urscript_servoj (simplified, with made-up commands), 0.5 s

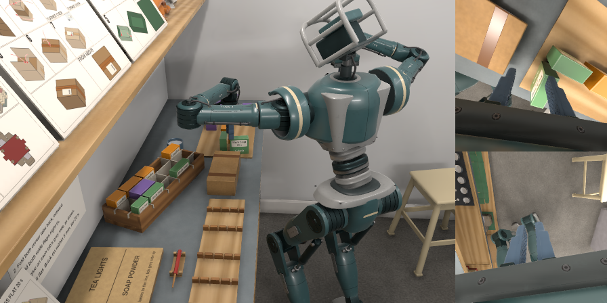R joints 100 64 -75 119 -75 109 73, 369 -275 250, 1 -1 -100, -27 -96 1, 15. L joints 95 70 -95 125 -89 89 -51, 366 281 124, 0 1 -100, 96 -26 0, 47. Torso joints 333. Base. Camera -1084 934 943, 80 -35 -49, -42 -91 -3
right: servoj([1.7411, 1.1243, -1.3127, 2.0724, -1.3113, 1.8963, 1.2740])
right: rq_move(221)
left: servoj([1.6641, 1.2183, -1.6609, 2.1747, -1.5527, 1.5554, -0.8839])
left: rq_move(147)
set_torso([0.333])
set_base([0.000, 0.000, 0.0000])

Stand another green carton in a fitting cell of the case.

right: servoj([1.7414, 1.1244, -1.3122, 2.0721, -1.3101, 1.8963, 1.2739])
left: servoj([1.6345, 1.0169, -1.6440, 2.1060, -1.5567, 1.5405, -0.8782])
